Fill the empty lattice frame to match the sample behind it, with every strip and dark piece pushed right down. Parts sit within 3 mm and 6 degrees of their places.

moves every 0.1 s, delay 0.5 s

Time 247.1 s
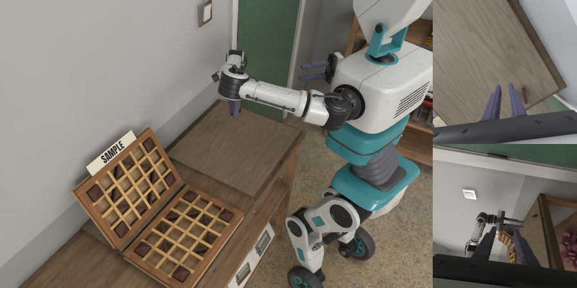C543 R591718598403500475500600501045e726728588 L521751570501600499446501584019e516664495

hold
hold
hold
L499505500
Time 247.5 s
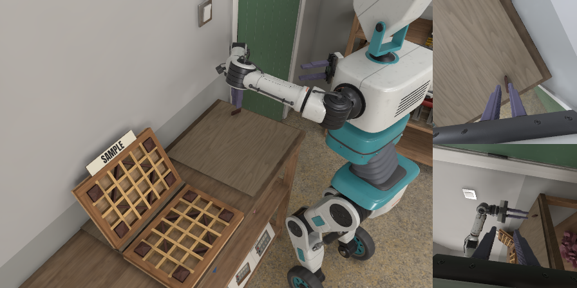C543 R592718598403500475500600501045e726728587 L524753585500600500443501582019e522666512

L499511500
L500515499
L500515500
L500511500
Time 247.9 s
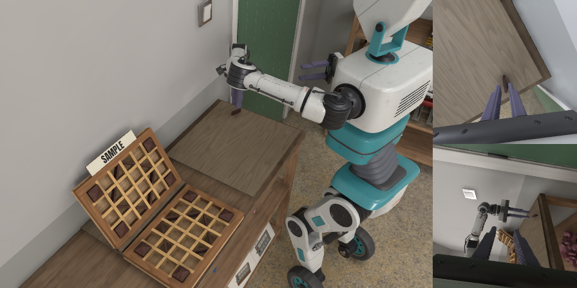C543 R592718597403500475500600501045e726728587 L524754586501600500443500582019e523667513

L500507500
L500504500
hold
hold
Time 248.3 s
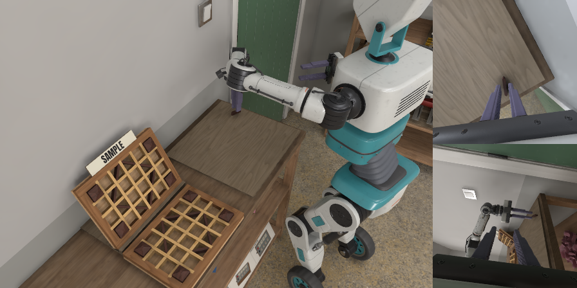C543 R592718598403500475500600501045e726728587 L524759586501600500443500582019e523669514

L500499500500500500481
hold
hold
hold
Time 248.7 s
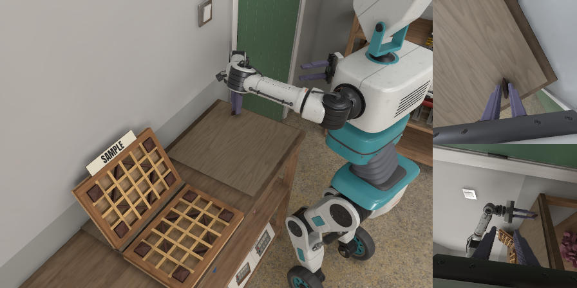C543 R592718598403500475500600501045e726728587 L524762586500600500443500582019e523671514

hold
hold
hold
hold
L500490500
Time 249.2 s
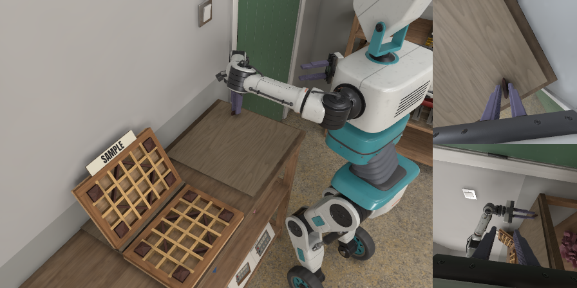C543 R592718598403500475500600501045e726728587 L524762586500600500443500582013e523671514

L500479498
L497472488
L492472475499501500500
L488479461499503500500
L486488451500503499500
L485495447500503499500
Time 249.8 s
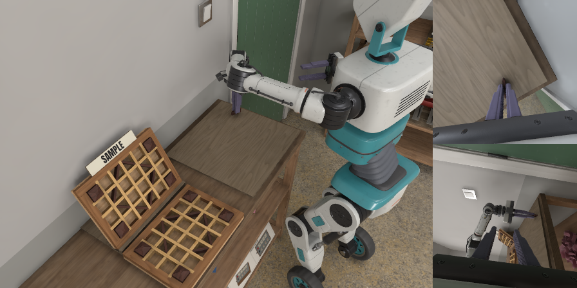C543 R591718598403500475500600500045e726728587 L524760586500600500443500582008e523670514

L484499446499503500500
L484500447499504500500
L485500447499504499500e497501450
L485500447499503499500e501501450
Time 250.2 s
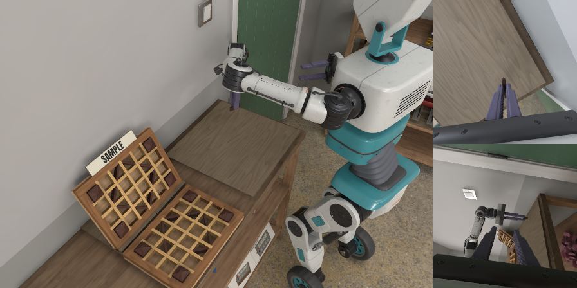C543 R592718598403500475500600500045e726728587 L521749576500600500444499583008e518663503

L484501447499503500500
L484501447499503500500
L485500447499503500500
L485500447499503500500
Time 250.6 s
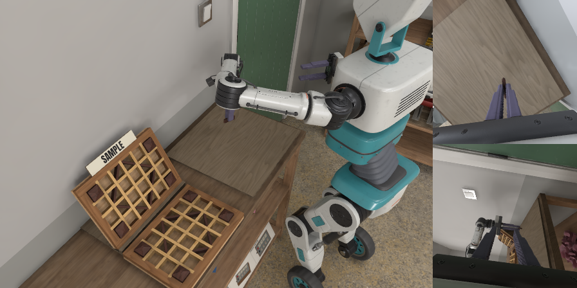C543 R592718598403500475500600500045e726728587 L515747553500600501449499586008e514663479

L484500447499504500500
L484500447499504500500
L484500447499503500500
L485500447499503500500
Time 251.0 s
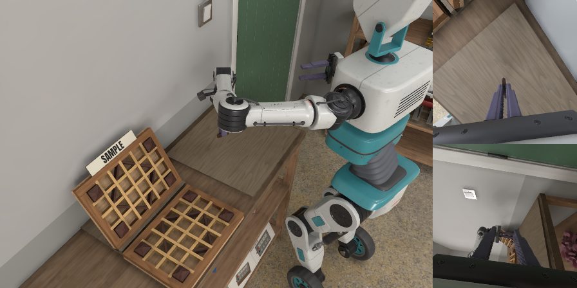C543 R592718598403500475500600500045e726728587 L508748529501600501453499588008e516665455

L484500447499503500500
L484501447499503500500e527519472
L484501447499503500500
L485500448500503500500
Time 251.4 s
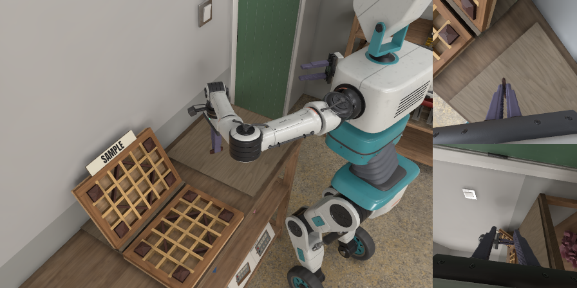C543 R592718598403500475500600501045e726728587 L502748506501600501458500591008e524672434

L485500447499503500500
L484500447499504501500
L484500447499504501500e518509489
L485500448499503500500e514508492
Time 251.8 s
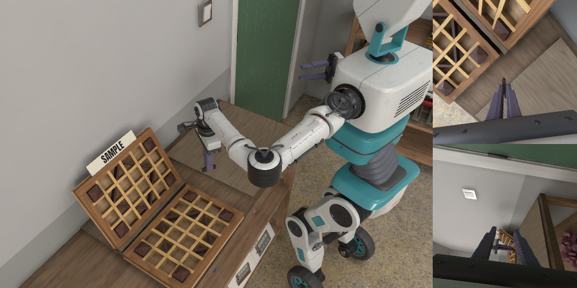C543 R592718598403500475500600501045e726728587 L495748482501600501462500593008e536680419

L484500448499503500500e511505494
L484500447499503500500
L484500447500503501500
L484501447499504501500
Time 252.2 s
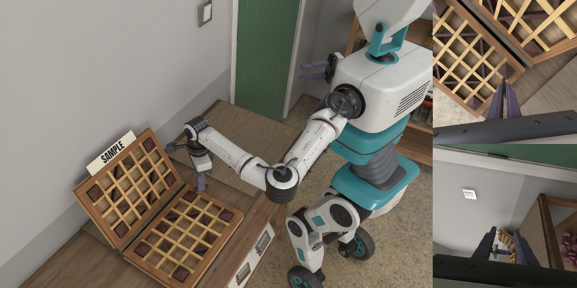C543 R592718598403500475500600501045e726728587 L489748459501600501467500594008e547685412

L484501448499504501500e495498502
L485502454499503501500e492499504
L487506461499502501500
L491509474499502501500
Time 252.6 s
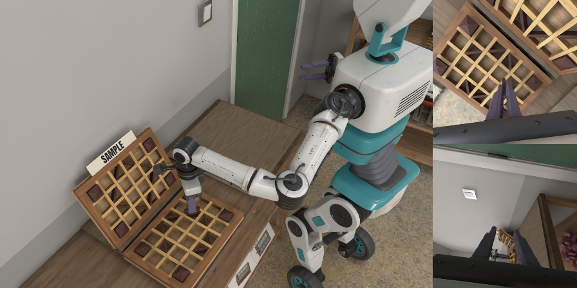C543 R592718598403500475500600500045e726728587 L482748436501600501472500596008e552687409

L495510486
L497506495
L498502499
hold
